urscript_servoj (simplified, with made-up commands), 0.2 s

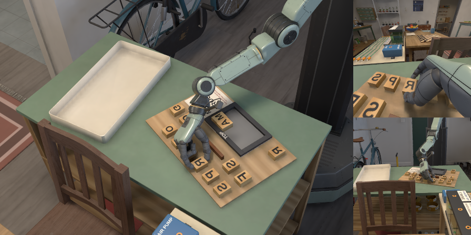R joints 33 37 41 44 -45 -12, 774 -260 836, 31 50 -81, 86 -51 1, 27, tips 19 23 148, 20 88 150, 8 52 86, -13 48 76. Torso joints 696. Camera 1613 183 2130, -57 -35 -75, -46 88 -6
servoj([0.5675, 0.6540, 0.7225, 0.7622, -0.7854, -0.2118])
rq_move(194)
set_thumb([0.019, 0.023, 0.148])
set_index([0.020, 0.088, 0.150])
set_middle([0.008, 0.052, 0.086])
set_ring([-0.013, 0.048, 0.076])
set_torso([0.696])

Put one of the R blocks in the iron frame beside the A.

servoj([0.5675, 0.6470, 0.7412, 0.7538, -0.7936, -0.2007])
rq_move(227)
set_thumb([0.020, 0.034, 0.147])
set_index([0.021, 0.079, 0.149])
set_middle([0.008, 0.052, 0.082])
set_ring([-0.013, 0.048, 0.074])
